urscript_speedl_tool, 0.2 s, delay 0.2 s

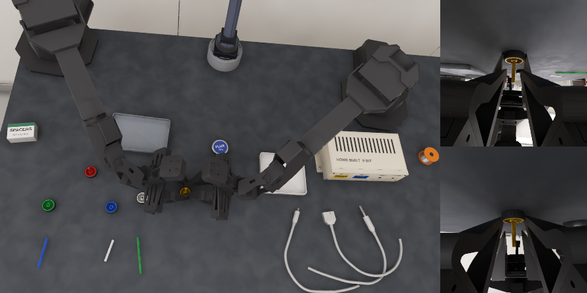R 34 829 257, 77 64 -7, 8 1 100, 29. L 36 809 256, -81 58 6, -7 0 -100, 19. Camera 844, 13 90 42, 99 -14 0

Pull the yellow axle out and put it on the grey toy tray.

speedl(in_tool([0.000, 0.000, 0.000, 0.00, 0.00, 0.00]), a=5) # right
rq_move(182) # right
speedl(in_tool([0.000, 0.000, 0.000, 0.00, 0.00, 0.00]), a=5) # left
rq_move(227) # left
